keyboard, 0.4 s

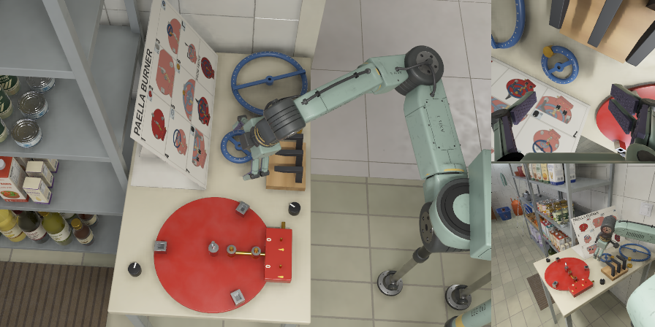R 26 1230 638, -32 93 17, 30 27 -91, 115. Camera 1323, 2 90 44, 100 -3 0

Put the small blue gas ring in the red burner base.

> d5 w42 i3 q6 l2
